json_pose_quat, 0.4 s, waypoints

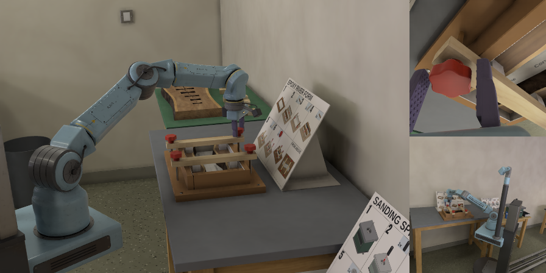R 730 -26 113, 0 0 -100, -93 -38 0, 52. Base. Camera -559 -1313 693, 63 71 -31, 74 -67 -5
{"arm": {"position": [0.730, -0.026, 0.113], "rotation": [0.001, 0.829, -0.559, 0.003], "gripper": 0.052}, "base": [0.000, 0.000, 0.000]}

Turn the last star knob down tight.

{"arm": {"position": [0.744, -0.041, 0.113], "rotation": [-0.003, 0.986, -0.168, 0.001]}}
